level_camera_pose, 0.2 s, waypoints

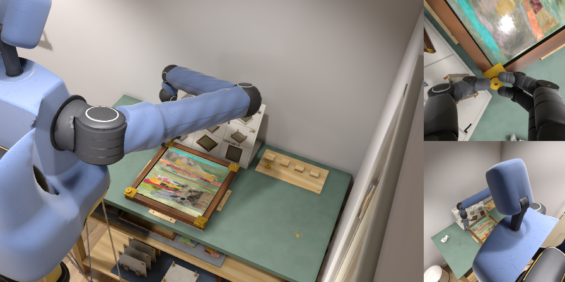R -122 1527 1560, 0 100 0, -90 0 -44, 12, tips 0 -18 158, 15 15 160, -15 17 160. Base. Camera 1571, 3 70 72, 100 -5 0
R470882640500600500410500456012t500500500i500500500m500500500 B500500500

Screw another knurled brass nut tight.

R470881640500600500400500499000t500505497i500495497m500494497
